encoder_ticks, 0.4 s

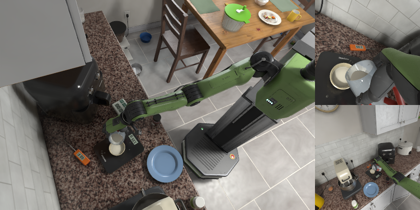R joints 62 23 43 -76 18, 706 -430 121, -7 4 -100, 81 -58 -8, 72, tips 15 4 125, 21 95 127, 4 87 126, -13 90 122. Torso joints 767. Camera 870 -135 1004, -42 -27 -87, -71 70 12
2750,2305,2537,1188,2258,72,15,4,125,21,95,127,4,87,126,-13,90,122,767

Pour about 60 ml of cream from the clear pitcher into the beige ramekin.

2734,2303,2556,1230,2161,57,17,45,118,20,82,128,4,73,124,-13,90,122,767
